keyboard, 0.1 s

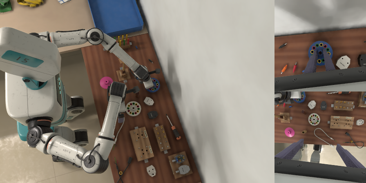R -21 1222 375, 0 100 0, 19 0 -98, 128. L 185 1459 613, 36 93 12, 33 0 -94, 23. Base. Camera 1514, 6 93 36, 100 -6 0

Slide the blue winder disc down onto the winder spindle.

L> a7 r21 w3 e2 x23
